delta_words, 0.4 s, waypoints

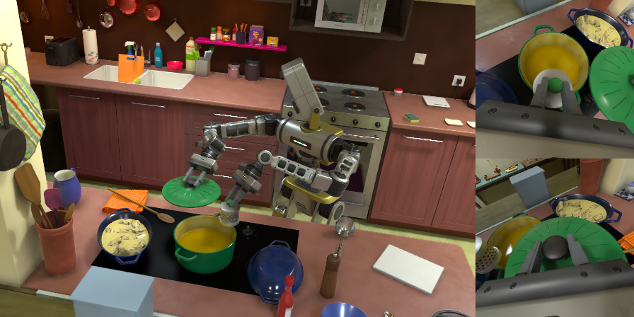R -137 923 1537, -45 47 -76, -86 0 51, 44. L 26 913 1396, -56 75 -35, -53 0 85, 25. Base. Camera 1131, 3 46 89, 100 -6 0

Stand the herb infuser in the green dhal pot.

R left 3 up 3 away 11 tipaway 0 close 24 L left 65 up 2 near 41 tipaway 0 close 15 B500500500
